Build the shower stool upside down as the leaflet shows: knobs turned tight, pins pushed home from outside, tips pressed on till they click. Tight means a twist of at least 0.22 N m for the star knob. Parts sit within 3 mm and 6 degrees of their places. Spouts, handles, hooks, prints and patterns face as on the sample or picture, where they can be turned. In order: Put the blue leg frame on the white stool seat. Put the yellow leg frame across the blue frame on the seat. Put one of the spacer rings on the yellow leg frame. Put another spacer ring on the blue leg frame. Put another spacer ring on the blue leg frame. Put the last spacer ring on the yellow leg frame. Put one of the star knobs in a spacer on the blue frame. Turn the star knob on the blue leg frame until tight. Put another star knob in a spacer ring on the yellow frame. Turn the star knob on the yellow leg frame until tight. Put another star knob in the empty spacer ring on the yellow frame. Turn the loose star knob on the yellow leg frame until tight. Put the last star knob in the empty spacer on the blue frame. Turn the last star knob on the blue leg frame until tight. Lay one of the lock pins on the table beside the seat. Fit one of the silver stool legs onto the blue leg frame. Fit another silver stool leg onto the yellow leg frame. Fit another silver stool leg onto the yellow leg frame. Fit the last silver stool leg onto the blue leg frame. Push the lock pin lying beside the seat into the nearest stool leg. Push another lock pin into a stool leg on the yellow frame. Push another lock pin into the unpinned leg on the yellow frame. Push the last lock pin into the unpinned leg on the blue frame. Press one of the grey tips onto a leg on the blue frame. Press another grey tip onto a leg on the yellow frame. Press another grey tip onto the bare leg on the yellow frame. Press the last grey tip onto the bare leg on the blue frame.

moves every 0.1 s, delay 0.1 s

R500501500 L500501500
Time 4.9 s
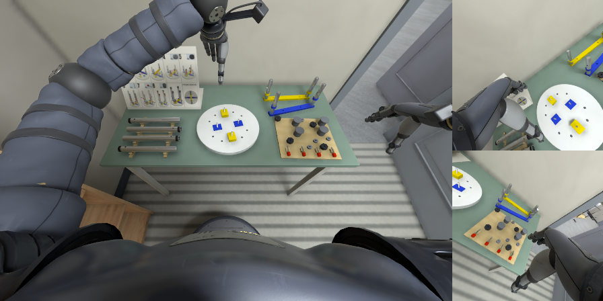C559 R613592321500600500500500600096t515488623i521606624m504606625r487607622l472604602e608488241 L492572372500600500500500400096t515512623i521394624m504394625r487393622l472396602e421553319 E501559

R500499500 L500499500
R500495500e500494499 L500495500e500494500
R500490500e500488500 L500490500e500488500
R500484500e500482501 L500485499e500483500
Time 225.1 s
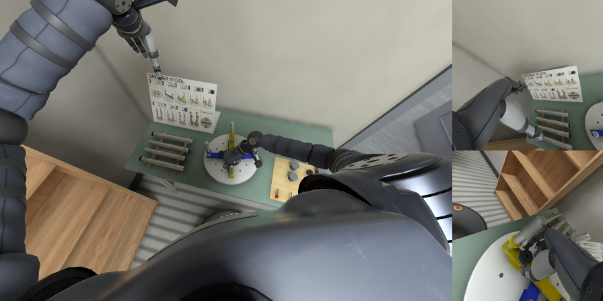C562 R504685325500600500403500474019t505524625i525570625m506545569r490541562l478540556e590610297 L443571361500600500535500406096t515512623i521394624m504394625r487393622l472396602e396552287 E480562

Rt493510500i508491500
Rt504513499i498488498
Rt512517498i491483495
Rt513517497i490483494
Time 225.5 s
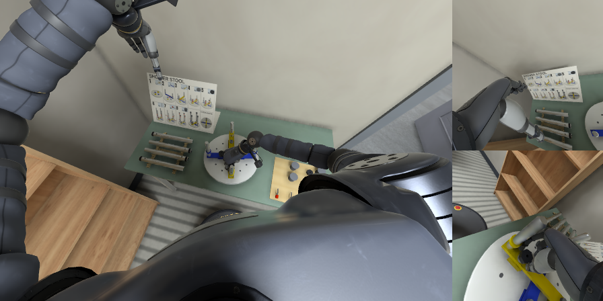C562 R504685325500600500403500474005t499533624i532561625m506545569r490541562l478540556e590610297 L443571361500600500535500406096t515512623i521394624m504394625r487393622l472396602e396552287 E480562

Rt515511499i491486495
Rt516511498
Ri492486495
Rt516514496i492486494
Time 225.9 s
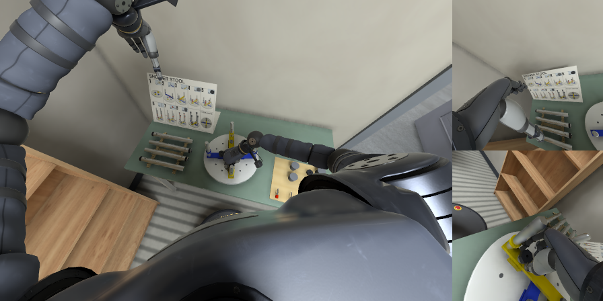C562 R503685325500600500403500474010t502529625i528563626m506545569r490541562l478540556e590610297 L443571361500600500535500406096t515512623i521394624m504394625r487393622l472396602e396552287 E480562

Rt516516495
Rt515518494i493484493
Rt514519494i495483494
Ri496482494
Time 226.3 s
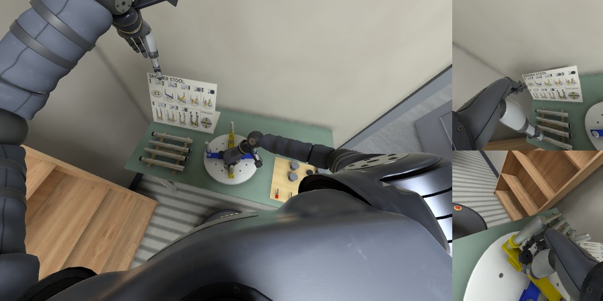C562 R504685325500600500403500474016t510525625i519567626m506545569r490541562l478540556e590610297 L443571361500600500535500406096t515512623i521394624m504394625r487393622l472396602e396552287 E480562

Rt510521494
Rt503499499i498502499
Rt501496499i499504500
Rt498497499i501504500
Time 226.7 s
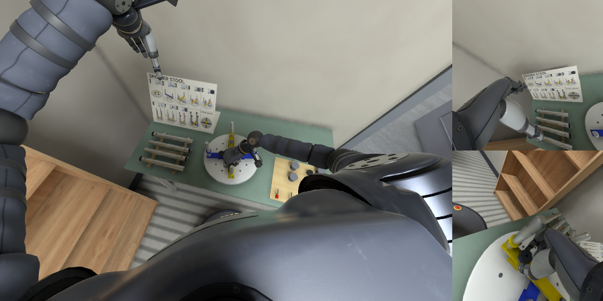C562 R504685325500600500403500474018t515524625i515569625m506545569r490541562l478540556e590610297 L443571361500600500535500406096t515512623i521394624m504394625r487393622l472396602e396552287 E480562

Rt492499500i507501500
Rt486504500i514497500
Rt484508500i516492500
Rt489509500i511491500
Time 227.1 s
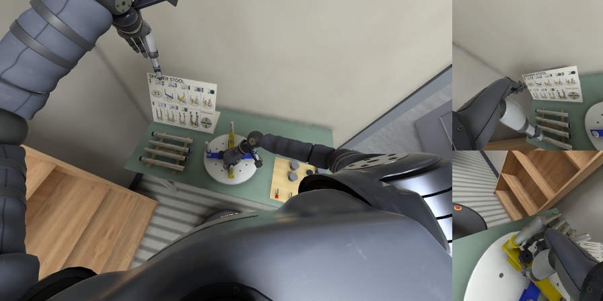C562 R504685325500600500403500474017t502525624i529568626m506545569r490541562l478540556e590610297 L443571361500600500535500406096t515512623i521394624m504394625r487393622l472396602e396552287 E480562

Rt499511500i501489499
Rt509515499i493485496
Rt513517497i490483494
Rt516512499i492486495
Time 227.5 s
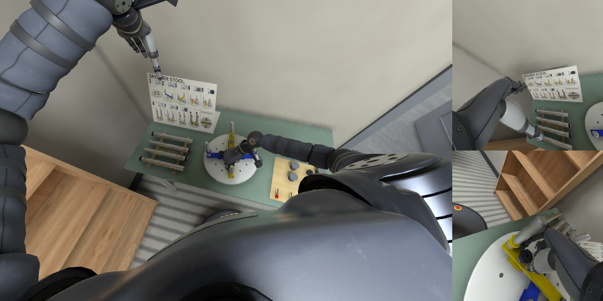C562 R504685325500600500403500474005t499533624i531561625m506545569r490541562l478540556e590610297 L443571361500600500535500406096t515512623i521394624m504394625r487393622l472396602e396552287 E480562

hold
Rt516512498i492486495
Rt515514496i491486494
Rt515515495
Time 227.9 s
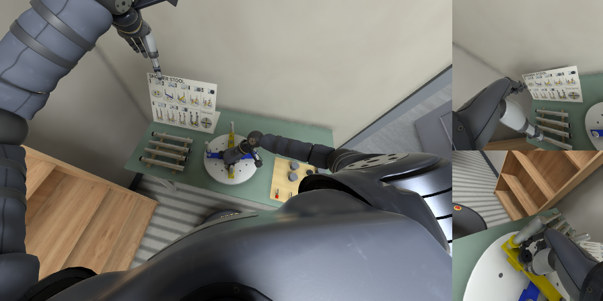C562 R504685325500600500403500474011t505529625i527564626m506545569r490541562l478540556e590610297 L443571361500600500535500406096t515512623i521394624m504394625r487393622l472396602e396552287 E480562

Rt514517494i493484493
Rt513518494i494483494
Rt512519494i495483494
Ri497482494
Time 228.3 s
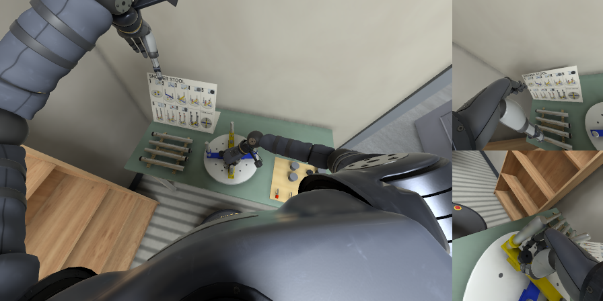C562 R503685325500600500403500474015t513526625i518567626m506545569r490541562l478540556e590610297 L443571361500600500535500406096t515512623i521394624m504394625r487393622l472396602e396552287 E480562

Rt502500499i497501499
Rt500497499i498504500
Rt499496499i500505500
Rt495498500i505503500
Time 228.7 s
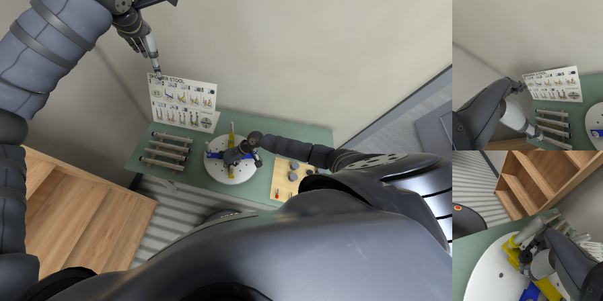C562 R504685325500600500403500474019t515523624i515570625m506545569r490541562l478540556e590610297 L443571361500600500535500406096t515512623i521394624m504394625r487393622l472396602e396552287 E480562

Rt488501500i511499500
Rt484506500i515494500
Rt485508500i513492500
Rt495510500i506490499
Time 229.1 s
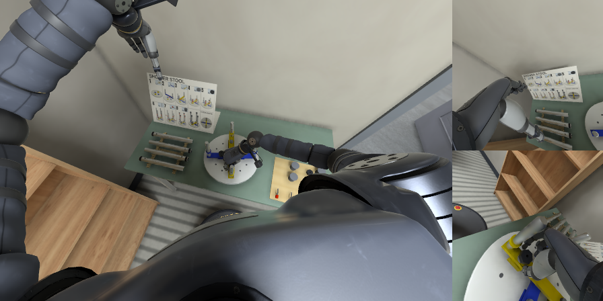C562 R504685325500600500403500474016t501525624i529568626m506545569r490541562l478540556e590610297 L443571361500600500535500406096t515512623i521394624m504394625r487393622l472396602e396552287 E480562

Rt506514499i497487497
Rt513518498i491483495
Rt516511499
Ri492487496
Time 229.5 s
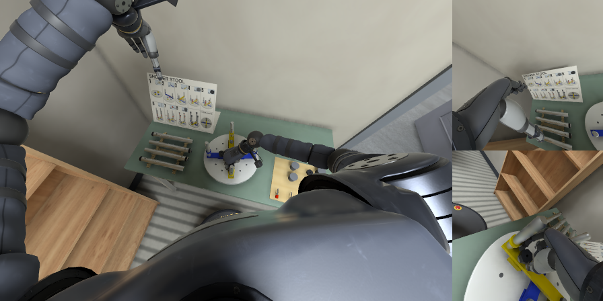C562 R504685325500600500403500474004t500533624i531560625m506545569r490541562l478540556e590610297 L443571361500600500535500406096t515512623i521394624m504394625r487393622l472396602e396552287 E480562

Rt515511498i492487495
Rt514513497i491486494
Rt514514496
Rt515516495i492486494
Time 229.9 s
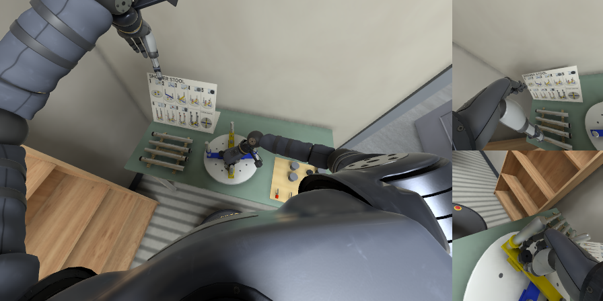C562 R504685325500600500403500474010t504529625i527563626m506545569r490541562l478540556e590610297 L443571361500600500535500406096t515512623i521394624m504394625r487393622l472396602e396552287 E480562

Rt514517494i493485494
Rt514518494i494484494
hold
Rt504500500i497501500
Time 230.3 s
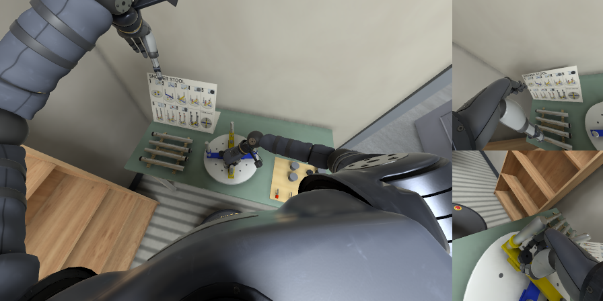C562 R504685325500600500403500474015t514526625i517566625m506545569r490541562l478540556e590610297 L443571361500600500535500406096t515512623i521394624m504394625r487393622l472396602e396552287 E480562

Rt501498499i498503500
Rt500496499i499505500
Rt497497499i502503499
Rt491500500i509501500
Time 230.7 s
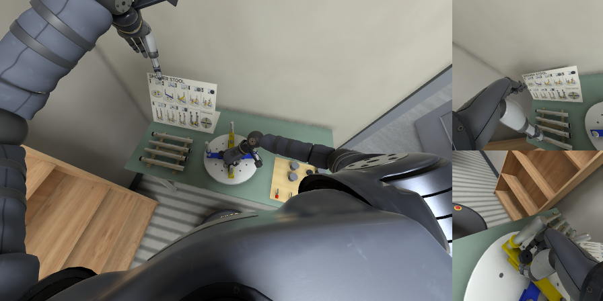C562 R504685325500600500403500474021t514522624i516571625m506545569r490541562l478540556e590610297 L443571361500600500535500406096t515512623i521394624m504394625r487393622l472396602e396552287 E480562

Rt485504500i514496500
Rt484508500i515492500
Rt491509500i509491500
Rt502512500i500489499
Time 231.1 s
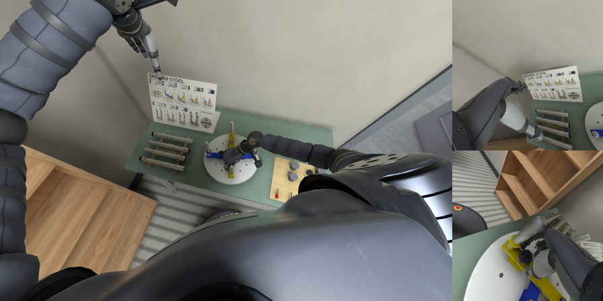C562 R504685325500600500403500474011t497528624i532564625m506545569r490541562l478540556e590610297 L443571361500600500535500406096t515512623i521394624m504394625r487393622l472396602e396552287 E480562

Rt511516499i493485496
Rt514517497i491483494
Rt515511499i492487495
Rt515511498i492487495
Rt515511498i491487495
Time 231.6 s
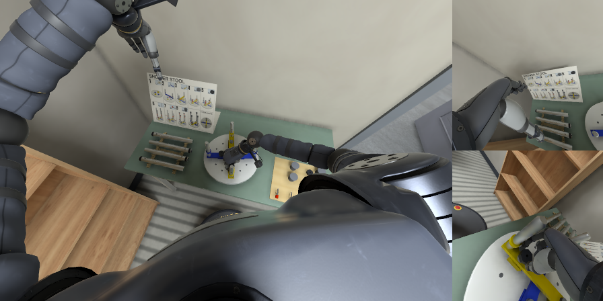C562 R504685325500600500403500474006t501532625i530561625m506545569r490541562l478540556e590610297 L443571361500600500535500406096t515512623i521394624m504394625r487393622l472396602e396552287 E480562

Rt515513496i492486494
Rt515515495i492486493
Rt515517495i493485494
Rt514518494i494484494
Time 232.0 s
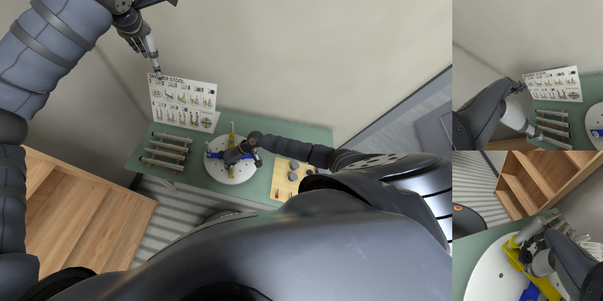C562 R504685325500600500403500474012t507528625i523565625m506545569r490541562l478540556e590610297 L443571361500600500535500406096t515512623i521394624m504394625r487393622l472396602e396552287 E480562

R500501500t513519494i496483494
Ri498482494
Rt503499500i497502500
Rt501496499i499505500
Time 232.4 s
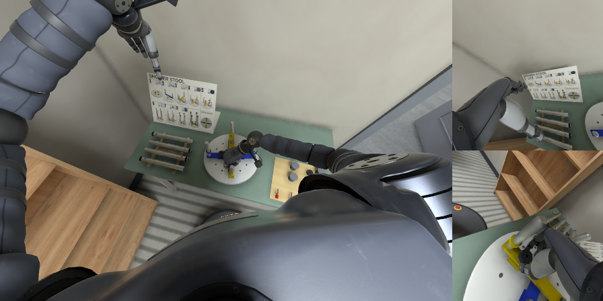C562 R504685325500600500403500474016t515525625i516567625m506545569r490541562l478540556e590610297 L443571361500600500535500406096t515512623i521394624m504394625r487393622l472396602e396552287 E480562

Rt499497499i501504500
Rt493499500i506502500
Rt486503500i512498500
Rt483507500i515494500
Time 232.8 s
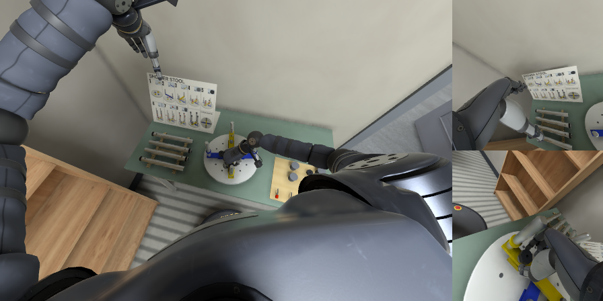C562 R503685325500600500403500474021t511522624i519571625m506545569r490541562l478540556e590610297 L443571361500600500535500406096t515512623i521394624m504394625r487393622l472396602e396552287 E480562

Rt488509500i512491500
Rt497510500i503490499
Rt508514499i495486497
Rt513517498i491483495
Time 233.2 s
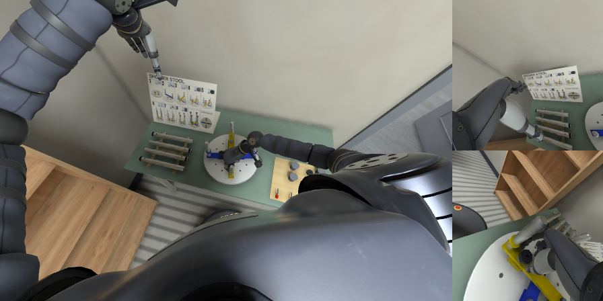C562 R504685325500600500403500474008t497530625i532563625m506545569r490541562l478540556e590610297 L443571361500600500535500406096t515512623i521394624m504394625r487393622l472396602e396552287 E480562

Rt516512499i492486496
Ri492486495
Rt515512498
Rt515513497i492486494
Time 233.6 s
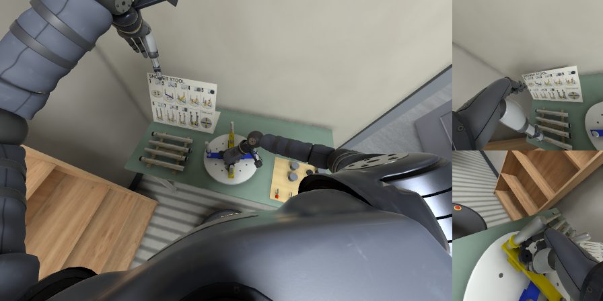C562 R503685325500600500403500474008t501531625i529562626m506545569r490541562l478540556e590610297 L443571361500600500535500406096t515512623i521394624m504394625r487393622l472396602e396552287 E480562

Rt516515495i492486493
Ri492485493
Rt515518494i493484494
Rt514519494
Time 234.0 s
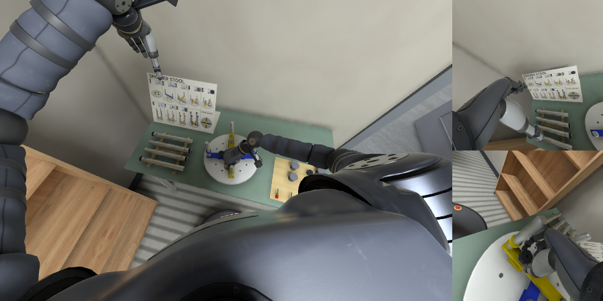C562 R503685325500600500403500474014t507527625i522566626m506545569r490541562l478540556e590610297 L443571361500600500535500406096t515512623i521394624m504394625r487393622l472396602e396552287 E480562

Ri497482494
Rt505501499i496500499
Rt503498499i498503499
Rt501497499i499504500
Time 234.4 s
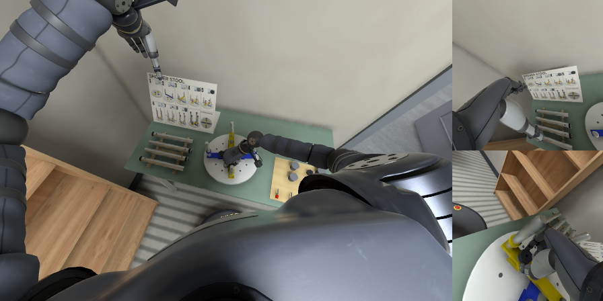C562 R504685325500600500403500474017t514524625i515568625m506545569r490541562l478540556e590610297 L443571361500600500535500406096t515512623i521394624m504394625r487393622l472396602e396552287 E480562

Rt498498500i504503500
Rt490501500i510499500
Rt485505500i515495500
Rt484509500i514492500
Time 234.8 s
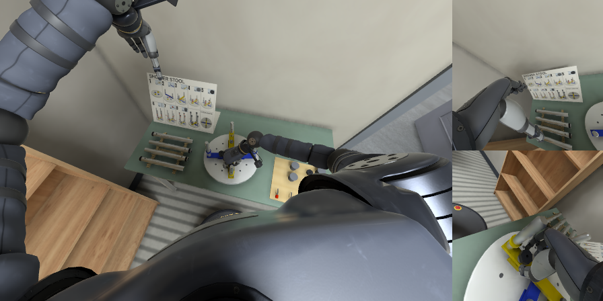C562 R503685325500600500403500474021t511522624i520571625m506545569r490541562l478540556e590610297 L443571361500600500535500406096t515512623i521394624m504394625r487393622l472396602e396552287 E480562

Rt492510500i507491500
Rt504513499i498488498
Rt513517498i492484495
Rt514517497i490483494
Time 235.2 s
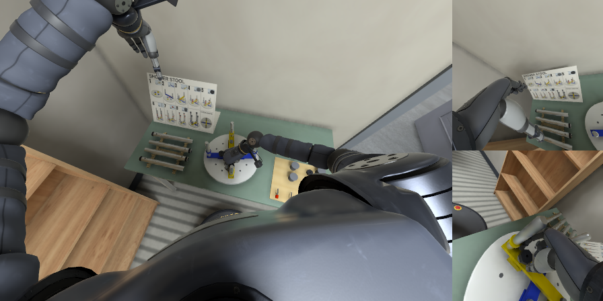C562 R504685325500600500403500474006t498533624i532562625m506545569r490541562l478540556e590610297 L443571361500600500535500406096t515512623i521394624m504394625r487393622l472396602e396552287 E480562

Rt516511499i492486495
Ri492486495
Rt516512498i492485495
Rt517514496i492485494
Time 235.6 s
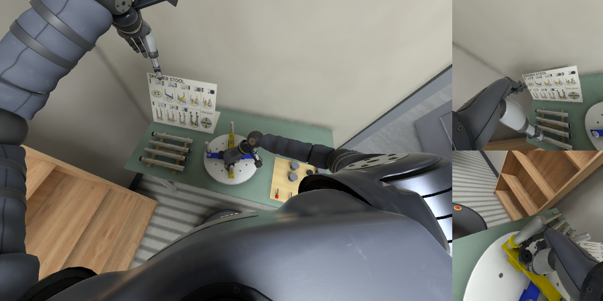C562 R503685325500600500403500474008t501531625i529563626m506545569r490541562l478540556e590610297 L443571361500600500535500406096t515512623i521394624m504394625r487393622l472396602e396552287 E480562

Rt516515495i492484493
Rt516517494i493484493
Ri494482494
R501501499t511520494
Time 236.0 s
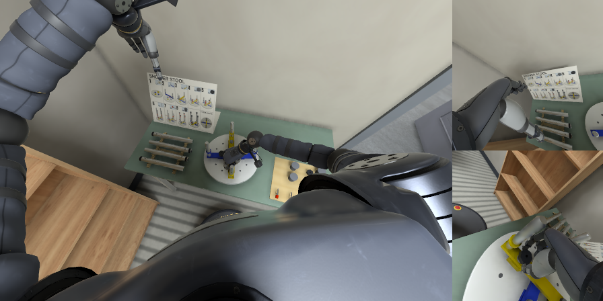C562 R503685325500600500403500474015t511526625i520567626m506545569r490541562l478540556e590610297 L443571361500600500535500406096t515512623i521394624m504394625r487393622l472396602e396552287 E480562

Rt509520494i499481495
Rt501498499i498502499
R500501498500500500500t500496499i499504499
Rt497496499i501504499
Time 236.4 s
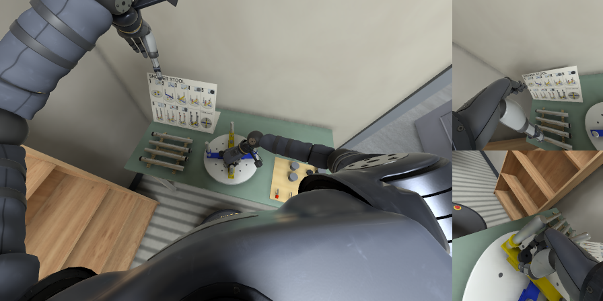C562 R504685325500600500403500474017t515525624i515569625m506545569r490541562l478540556e590610297 L443571361500600500535500406096t515512623i521394624m504394625r487393622l472396602e396552287 E480562

Rt492499500i507501500
Rt486503500i514497500
Rt484508500i516493500
Rt489509500i511491500
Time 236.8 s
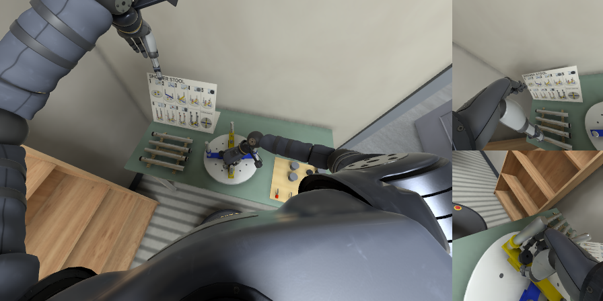C562 R503685325500600500403500474019t505524624i526570625m506545569r490541562l478540556e590610297 L443571361500600500535500406096t515512623i521394624m504394625r487393622l472396602e396552287 E480562

Rt499511500i501489499
Rt509515499i493485497
Rt514517498i491483495
R500501500t516512499i493487496
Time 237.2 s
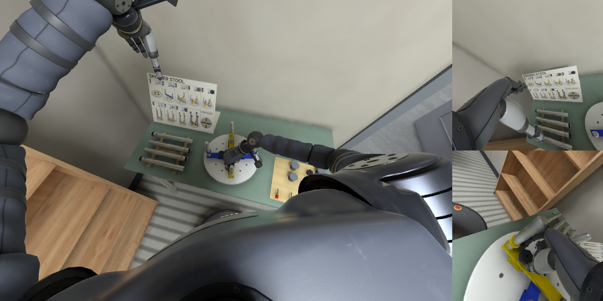C562 R503685325500600500403500474005t499533624i531560625m506545569r490541562l478540556e590610297 L443571361500600500535500406096t515512623i521394624m504394625r487393622l472396602e396552287 E480562

Ri493487495
Rt515512498i491487495
Rt515513497i491486494
Rt515515495i491486493
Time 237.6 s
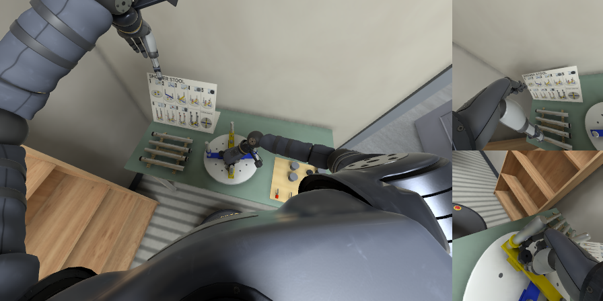C562 R503685325500600500403500474009t503530625i528562626m506545569r490541562l478540556e590610297 L443571361500600500535500406096t515512623i521394624m504394625r487393622l472396602e396552287 E480562

Rt515516494i493485493
Rt514518494i494484494
Rt512519494
Rt510520494i498483495
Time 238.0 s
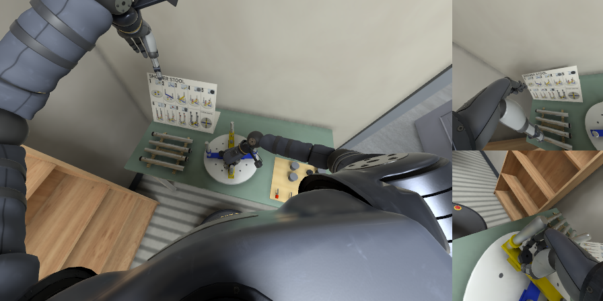C562 R503685325500600500403500474014t512526625i519566625m506545569r490541562l478540556e590610297 L443571361500600500535500406096t515512623i521394624m504394625r487393622l472396602e396552287 E480562

Rt502500499i497502500
Rt501496499i498505500
hold
Rt496498500i505503500
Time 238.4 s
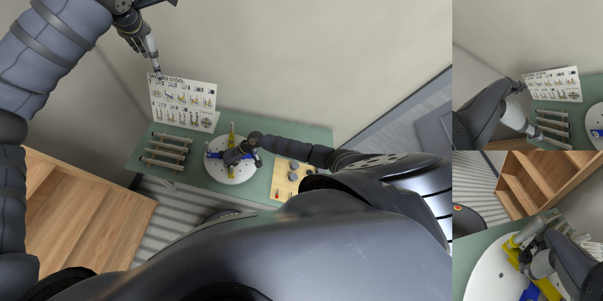C562 R504685325500600500403500474019t515524624i515570626m506545569r490541562l478540556e590610297 L443571361500600500535500406096t515512623i521394624m504394625r487393622l472396602e396552287 E480562

Rt488501500i511499500
Rt484506500i516494500
Rt485508500i513492500
Rt495510500i506490499
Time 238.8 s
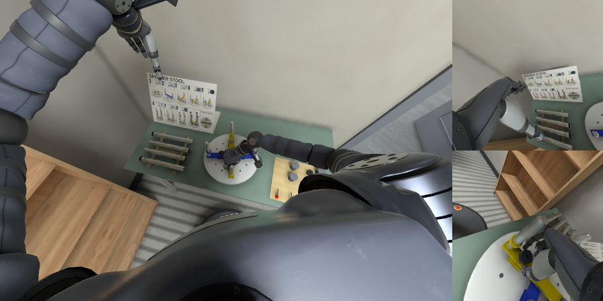C562 R504685325500600500403500474018t504524624i526570626m506545569r490541562l478540556e590610297 L443571361500600500535500406096t515512623i521394624m504394625r487393622l472396602e396552287 E480562

Rt505514499i496487497
Rt513517498i491483495
Rt516512499
Ri492487496
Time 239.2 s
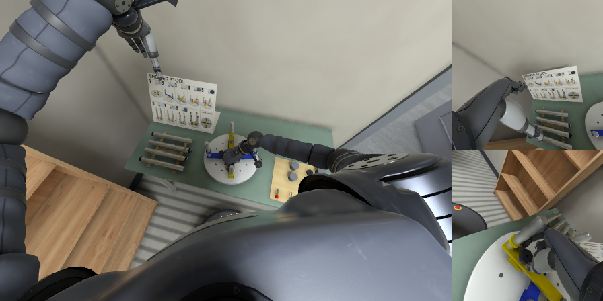C562 R504685325500600500403500474004t499533624i531560625m506545569r490541562l478540556e590610297 L443571361500600500535500406096t515512623i521394624m504394625r487393622l472396602e396552287 E480562

Rt515511498i492487495
Rt515513497i492486494
Rt515514496i492486494
Rt515516495i492486494
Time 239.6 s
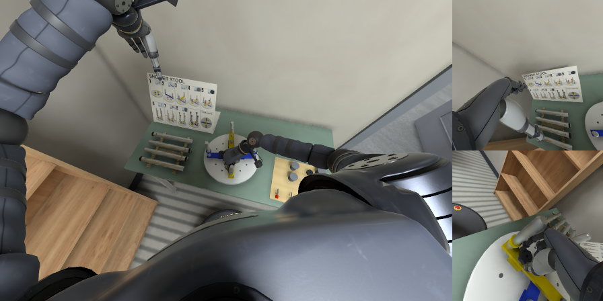C562 R503685325500600500403500474009t504529625i527563626m506545569r490541562l478540556e590610297 L443571361500600500535500406096t515512623i521394624m504394625r487393622l472396602e396552287 E480562

Rt515517494
Rt513519494i495483494
Rt512520494
Rt504500499i495501499
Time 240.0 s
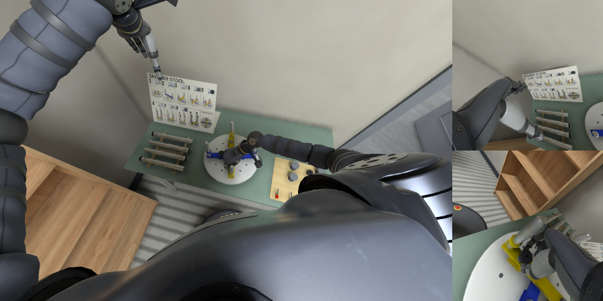C562 R503685325500600500403500474014t511526625i520566626m506545569r490541562l478540556e590610297 L443571361500600500535500406096t515512623i521394624m504394625r487393622l472396602e396552287 E480562

Rt502498499i497503499
Rt501497499i499505499
Rt498498500i503503500
Rt491500500i509501500
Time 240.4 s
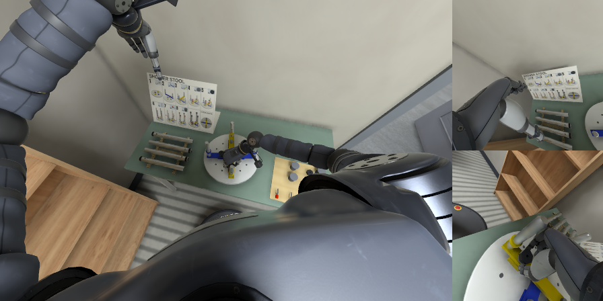C562 R504685325500600500403500474020t515523624i515570625m506545569r490541562l478540556e590610297 L443571361500600500535500406096t515512623i521394624m504394625r487393622l472396602e396552287 E480562

Rt485504500i514496500
Rt484508500i515492500
Rt491509500i509491500
Rt502512500i500489499
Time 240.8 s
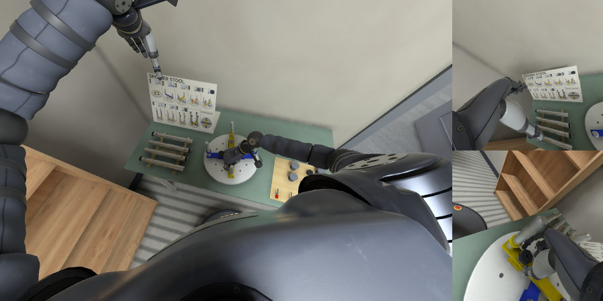C562 R504685325500600500403500474014t498527625i532566625m506545569r490541562l478540556e590610297 L443571361500600500535500406096t515512623i521394624m504394625r487393622l472396602e396552287 E480562

Rt511516498i492485496
Rt513517497i490483494
R500501500t515511499i492487496
Ri493487495
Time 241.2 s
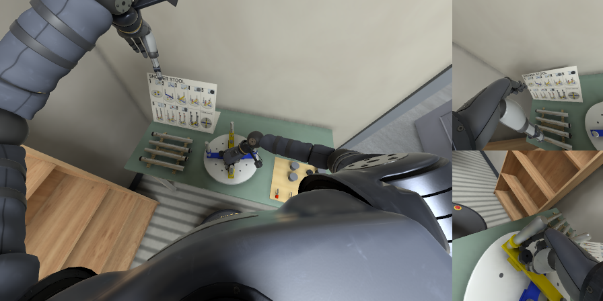C562 R504685325500600500403500474005t499533624i530561625m506545569r490541562l478540556e590610297 L443571361500600500535500406096t515512623i521394624m504394625r487393622l472396602e396552287 E480562

Rt516512498i493487495
Rt515514496i492486494
Rt516515495
Ri492485494
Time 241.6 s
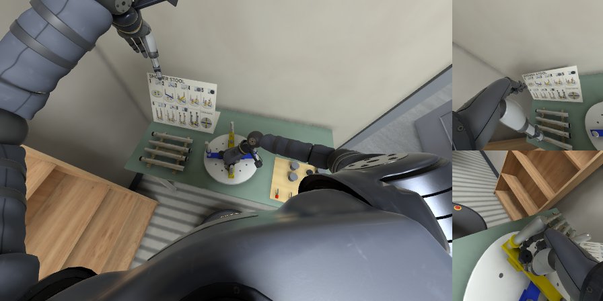C562 R504685325500600500403500474011t504529625i526564626m506545569r490541562l478540556e590610297 L443571361500600500535500406096t515512623i521394624m504394625r487393622l472396602e396552287 E480562

Rt514518494
Rt513519494i495483494
hold
Rt503500499i497502499
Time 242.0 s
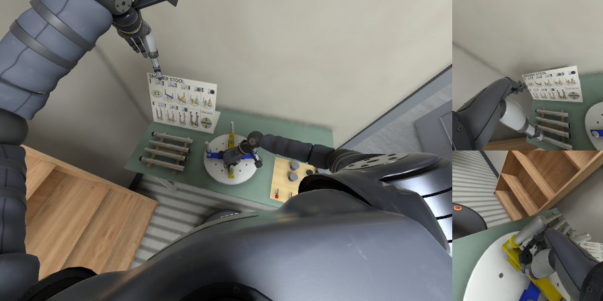C562 R504685325500600500403500474016t513525625i516567626m506545569r490541562l478540556e590610297 L443571361500600500535500406096t515512623i521394624m504394625r487393622l472396602e396552287 E480562

Rt501497499i499505500
Rt499497499i501504500
Rt493499500i506502500
Rt487502500i513498500
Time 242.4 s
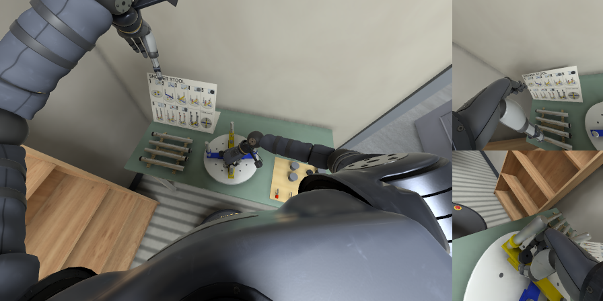C562 R504685325500600500403500474020t515523624i515571625m506545569r490541562l478540556e590610297 L443571361500600500535500406096t515512623i521394624m504394625r487393622l472396602e396552287 E480562

Rt484507500i516493500
Rt488509500i512491500
Rt497511500i503490499
Rt507514499i494486497
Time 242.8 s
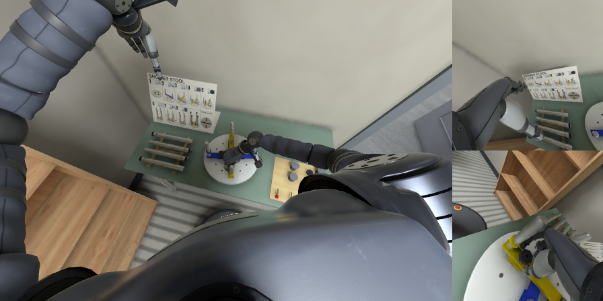C562 R504685325500600500403500474013t499527624i532566626m506545569r490541562l478540556e590610297 L443571361500600500535500406096t515512623i521394624m504394625r487393622l472396602e396552287 E480562

Rt513517498i491483495
Rt516512499i492486495
Ri492486495
Rt516512498
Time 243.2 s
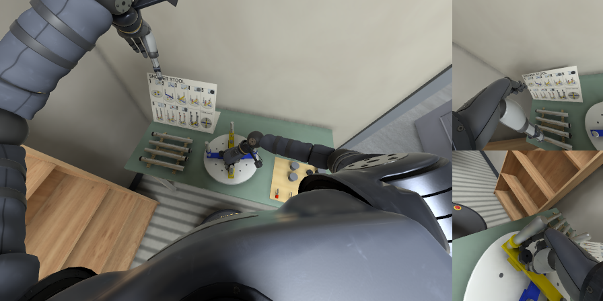C562 R504685325500600500403500474006t500532625i530561626m506545569r490541562l478540556e590610297 L443571361500600500535500406096t515512623i521394624m504394625r487393622l472396602e396552287 E480562

Rt515513497i491486494
Rt516515496
Rt516516495i492485494
Rt515518494i494483494
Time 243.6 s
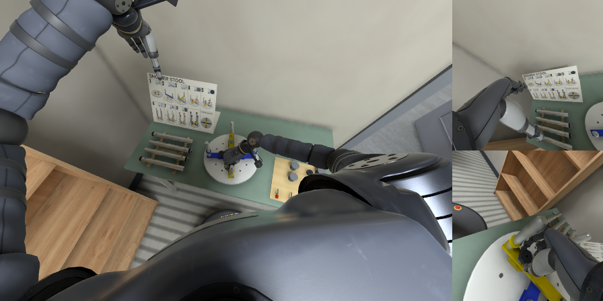C562 R504685325500600500403500474013t505528625i524565626m506545569r490541562l478540556e590610297 L443571361500600500535500406096t515512623i521394624m504394625r487393622l472396602e396552287 E480562

Rt514519494i495482494
Ri497482494
Rt504501499i496500499
Rt502498499i498503499
